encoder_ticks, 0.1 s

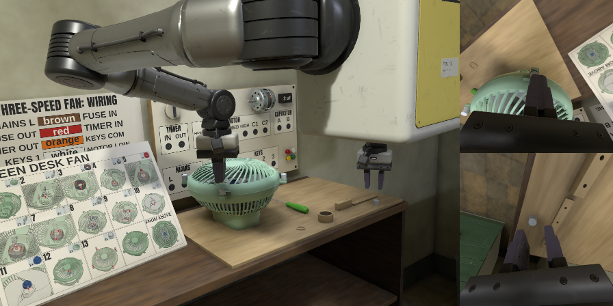R joints 22 82 -61 118 62 -60 106, 310 -442 76, 0 0 -100, 90 43 0, 26. L joints 90 24 -112 114 81 -70 -136, 419 58 189, 0 0 -100, 74 68 0, 0. Torso joints 430. Base. Camera -314 591 431, 77 -60 -20, -62 -78 -6
2298,2984,1352,3392,2756,1360,3252,26,3074,2326,777,3344,2967,1249,497,0,430,0,0,2048

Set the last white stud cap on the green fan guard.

2283,2994,1353,3377,2761,1383,3375,26,3076,2325,769,3350,2965,1255,486,0,431,0,0,2048
